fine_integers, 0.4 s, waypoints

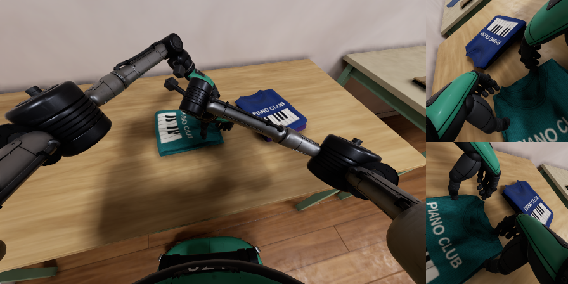R 492 -29 51, -1 12 -99, 72 -69 -9, 59, tips 15 10 125, 21 84 125, 4 84 125, -12 84 121, -28 87 109. L 621 -5 52, -10 8 -99, -14 99 9, 60, tips 15 -9 124, 21 -84 125, 4 -84 125, -13 -84 121, -27 -86 110. Base. Camera 144 -6 462, 59 -5 -81, -7 -100 1
49188,-2894,5150,-27894,-11846,-574,5916,1535,985,12465,2092,8384,12539,382,8417,12491,-1228,8445,12134,-2768,8659,10901,62068,-467,5248,2151,-30332,-1270,5960,1493,-947,12423,2131,-8416,12524,423,-8398,12545,-1257,-8408,12134,-2724,-8640,10958,0,0,0

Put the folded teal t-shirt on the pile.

49420,-2923,4235,-27893,-11855,-568,5924,1541,990,12466,2089,8403,12539,385,8436,12495,-1225,8464,12135,-2743,8593,10904,62014,-447,4341,2148,-30333,-1267,5991,1501,-939,12424,2127,-8436,12525,428,-8447,12545,-1254,-8427,12135,-2714,-8637,10959,3,-12,-4
